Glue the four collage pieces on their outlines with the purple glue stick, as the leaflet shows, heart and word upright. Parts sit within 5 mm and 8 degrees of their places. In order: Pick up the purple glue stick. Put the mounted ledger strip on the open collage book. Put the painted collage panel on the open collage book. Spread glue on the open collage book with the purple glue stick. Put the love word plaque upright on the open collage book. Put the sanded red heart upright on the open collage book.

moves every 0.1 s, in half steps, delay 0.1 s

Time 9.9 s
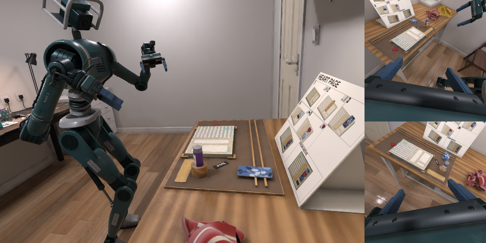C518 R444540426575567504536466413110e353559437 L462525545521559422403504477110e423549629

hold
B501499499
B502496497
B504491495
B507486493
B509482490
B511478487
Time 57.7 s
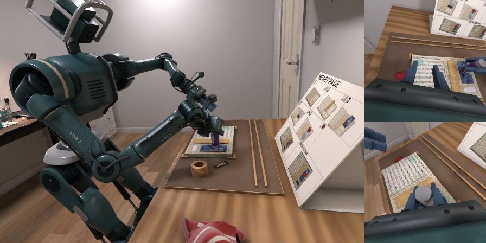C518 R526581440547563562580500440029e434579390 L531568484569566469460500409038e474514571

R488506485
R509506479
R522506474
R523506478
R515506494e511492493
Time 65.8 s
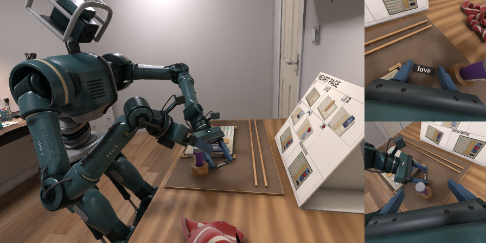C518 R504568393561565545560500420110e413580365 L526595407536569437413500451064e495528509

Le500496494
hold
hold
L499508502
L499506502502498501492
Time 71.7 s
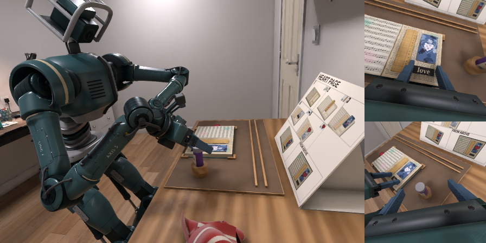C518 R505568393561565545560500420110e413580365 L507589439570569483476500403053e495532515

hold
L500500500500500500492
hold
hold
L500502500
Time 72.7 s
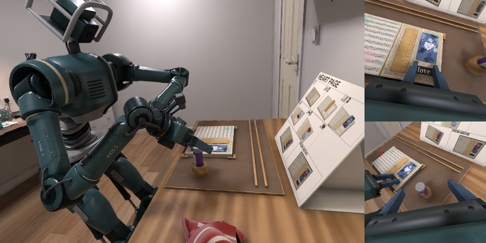C518 R505568393561565545560500420110e413580365 L507591438571569483476500403037e495533515

hold
hold
L499498504500502502500
L502488508
L509472518500504502500e505472528
L515464533500508502513e505462550
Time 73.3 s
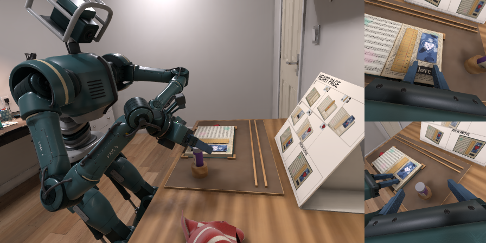C518 R505568392561565545560500420110e413580365 L507589439570569482475500403037e495530518

L524464554500514500500e498460583
L532472570500518500500e488462606
L541480580500520500500e475464620
L544486584502522501500e462470625
L543490586502522501500e450474620
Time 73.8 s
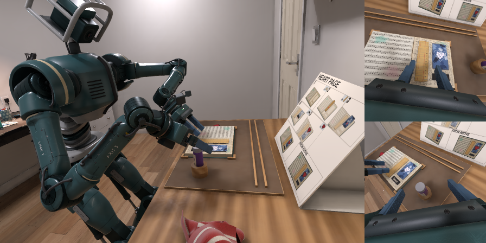C518 R505568393561565545560500420110e413580365 L515581457566570472461500408050e490521546

L539494589502522501500e440476614
Re500500498 L534494593500522500500e430476607
L530494593500522500500
L526496593500522502500
L526500593502522501500
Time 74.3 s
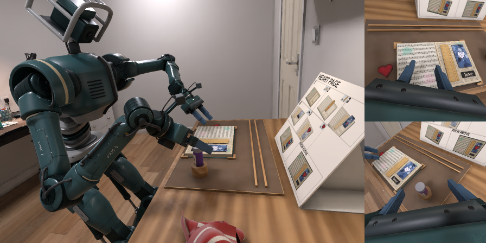C518 R505568393561565545560500420110e413580365 L524579481558571459443500418050e471515573

L528506592502522501500
L528512588502522501500
L527516574500518502500e458510529
L523518556500514502500e473514517
L513520536500510500500
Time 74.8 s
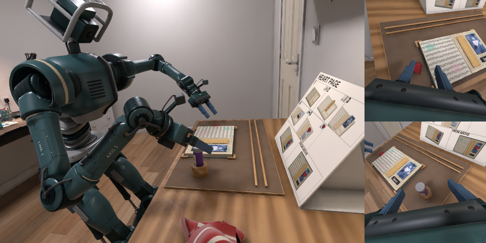C518 R505568393561565545560500420110e413580365 L531582503549572450429499429050e458516584

L507516519502506500500
L502512508
L500508502
hold
hold
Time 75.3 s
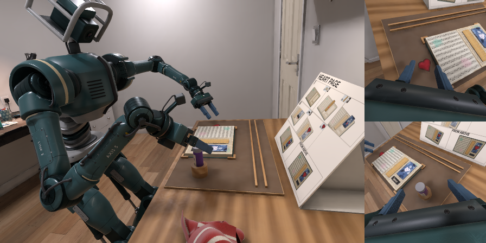C518 R505568393561565545560500420110e413580365 L533585507547572449427500432050e458517584

hold
L506510490
L514522482
L515534480
L512540482498498500500
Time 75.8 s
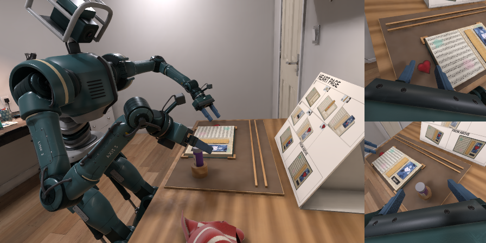C518 R505568392561565545559500420110e413580365 L535589504547572449427500432050e462517581

L508536490
L503528497
L500516500
L500506502
L500506502
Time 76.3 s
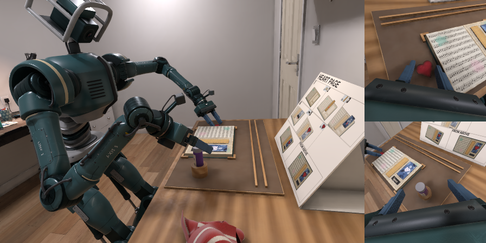C518 R505568393561565545560500420110e413580365 L536595503548571449427499432050e465519578

hold
L500506502502500500492
hold
L500506502502500501492
L503506503500500502492
hold
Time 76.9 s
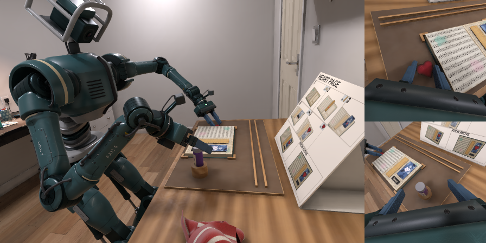C518 R504568392561565545559500420110e413580365 L536595503547572449427499432041e465519578

hold
hold
L500506502502500500492
hold
hold
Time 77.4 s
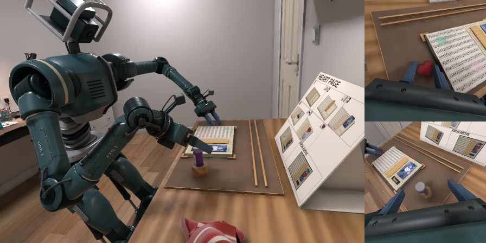C518 R504568393561565545560500420110e413580365 L536595503548571449427500432040e465519578

L500494502
L500482500
L499462494
Re500500500 L497452486e495482503
L496452468500502500500
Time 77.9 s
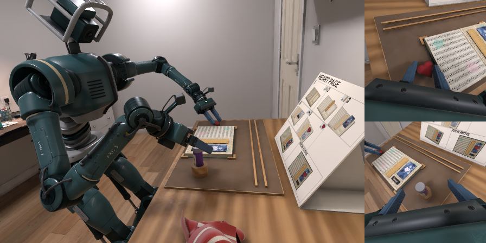C518 R505568393561565545560500420110e413580365 L536588502548572449427500432040e464517580

L493458446500504502500
L490468426500506502500
L488476410500506500500
L487484402500506498500
L485490401498508499500e553496447
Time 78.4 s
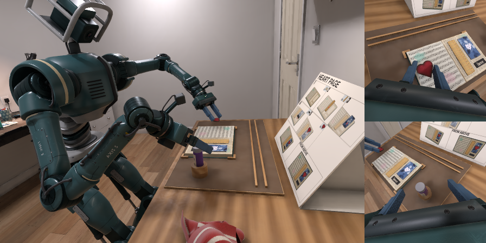C518 R505568393561565545559500420110e413580365 L533580481545572447424500435040e473515571

Re500500502 L485492399498508500500e555496439
L485496399500506500500e553502433
L485500399500506500500e550510428
L485502399498508500500e545510427
L485508401498508500500e541516426
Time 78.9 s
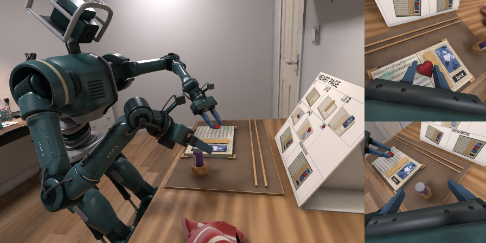C518 R505568393561566545559500420110e413580365 L529579454541572444419500441040e487516553

L485512407500506500500e536514423
L486516419500506500500
L490516435
L494516458
L496512476500502498500
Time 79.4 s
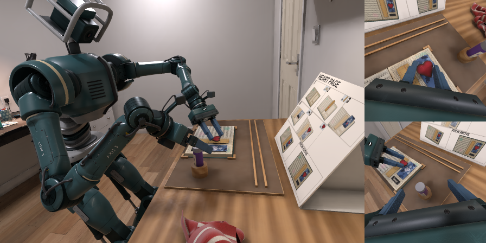C518 R505568392561565545559500420110e413580365 L526584434538572442417500444040e493521536

L499508490
hold
L500502500
hold
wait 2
L500506502
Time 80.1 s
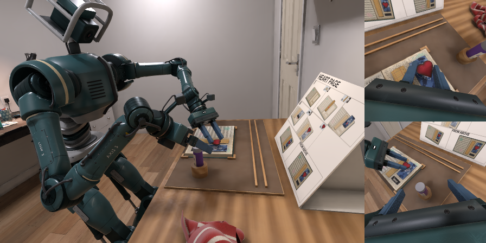C518 R505568392561565545559500420110e413580365 L526585433538572442416500445040e494522535

L499514502
L499520502
L499522502
L500520500
L500516500
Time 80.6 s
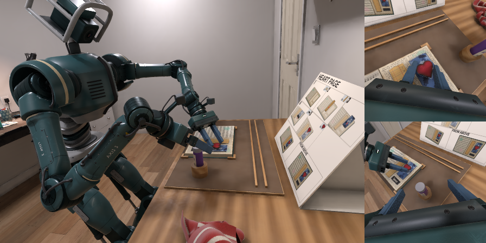C518 R505568393561565545560500420110e413580365 L526590434538572442416500445040e493525535

L500510500
L500504500500500500510e501492498
L500504500500500502506e501492498
hold
hold
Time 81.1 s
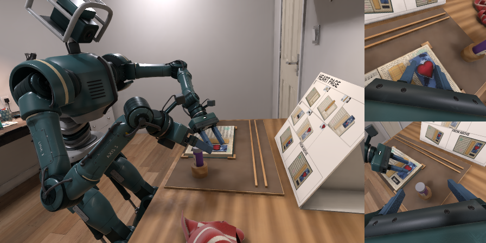C518 R505568393561565545560500420110e413580365 L526590434538572442416500445046e494525535

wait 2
L498494499
L498488499
L502484500
L502488500
L500494500
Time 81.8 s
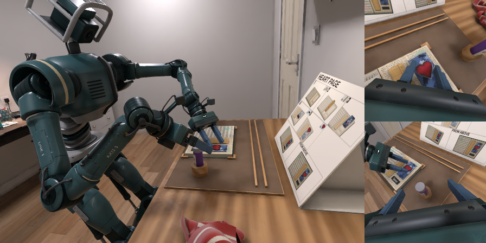C518 R505568393561565545560500420110e413580365 L526588433538572442416500445046e494523535

hold
hold
L500500500500500500492
hold
hold
L500500500500500500492
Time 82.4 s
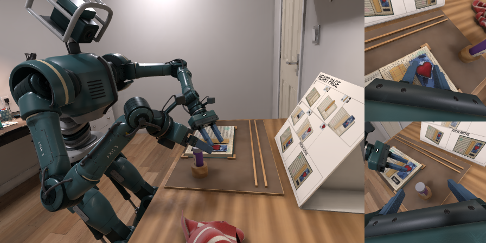C518 R505568393561565545560500420110e413580365 L526588433538572442416500445038e494523535

hold
L500500500500500500492
hold
hold
L500502500
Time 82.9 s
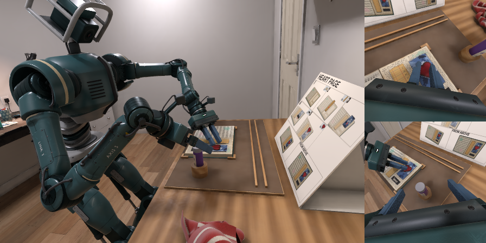C518 R505568393561565545560500420110e413580365 L526588433538572442416500445022e494523535

L500506500
L500512500
L500512500
L500510500
hold
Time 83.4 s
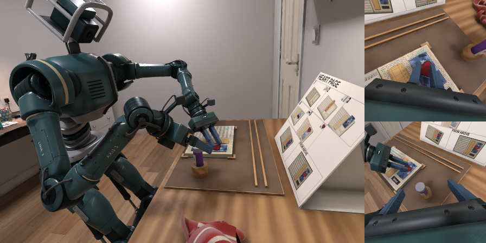C518 R505568393561565545560500420110e413580365 L526590433538572442416500445022e494525535

hold
L501496504
L504482507500498500500
L509462518500494498500
L513448534500488498540e493466531
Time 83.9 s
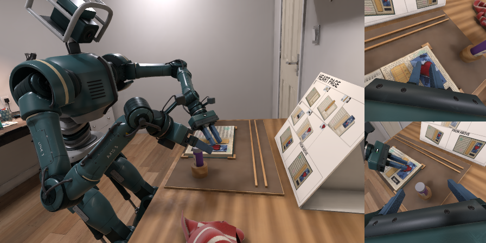C518 R505568392561565545560500420110e413580365 L526586435539571442417500444022e493523537

L522442554500480498540
L528440569498476499540
L531442581497472497540
L534446586497470497540e472480559
L535450590497468497540e469478557
